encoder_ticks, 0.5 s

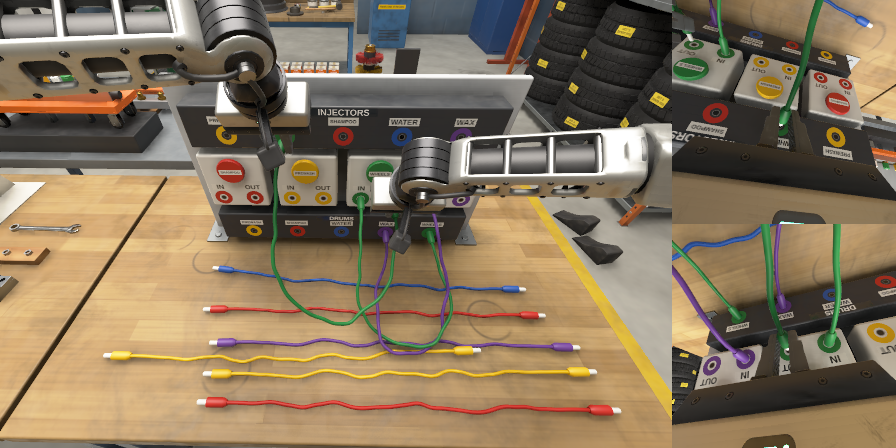R joints 87 32 -105 100 -128 67 -98, 538 -114 158, 53 -1 -85, 3 100 0, 13. L joints 102 30 -97 100 -110 76 -107, 543 88 299, 53 -1 -85, 1 100 -1, 13. Torso joints 479. Base. Head 0 46. Camera 121 0 553, 70 0 -72, 0 -100 0
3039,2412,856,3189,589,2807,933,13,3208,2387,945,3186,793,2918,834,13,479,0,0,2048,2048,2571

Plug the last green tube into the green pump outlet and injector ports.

3039,2404,858,3160,600,2793,908,0,3205,2379,942,3163,788,2909,815,0,479,0,0,2048,2048,2570
